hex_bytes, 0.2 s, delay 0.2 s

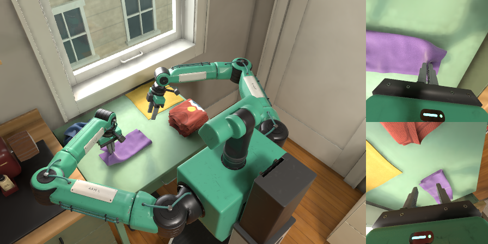R -148 1029 993, -29 93 -24, 37 -13 -92, 49. L -330 1096 821, -4 100 -4, -74 -6 -67, 4. Base. Camera 1912, 0 74 67, 100 -1 0

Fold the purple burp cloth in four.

8008008008008008008D97FE84E87C84880B803FFF800800800
